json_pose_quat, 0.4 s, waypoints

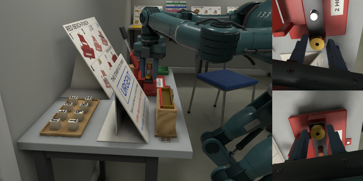R 510 -82 862, 0 0 -100, -100 -10 0, 36. L 507 93 861, 0 0 -100, -95 31 0, 36. Base. Camera 489 893 1126, 8 -92 -38, -100 -9 1
{"right": {"position": [0.510, -0.082, 0.862], "rotation": [0.001, 0.741, -0.671, 0.002], "gripper": 0.036}, "left": {"position": [0.507, 0.093, 0.861], "rotation": [0.001, 0.588, -0.809, 0.001], "gripper": 0.036}, "base": [0.000, 0.000, 0.000]}

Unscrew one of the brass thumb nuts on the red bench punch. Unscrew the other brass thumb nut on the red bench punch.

{"right": {"rotation": [0.000, 0.773, -0.634, 0.002], "gripper": 0.017}, "left": {"rotation": [0.001, 0.624, -0.781, 0.001], "gripper": 0.016}}
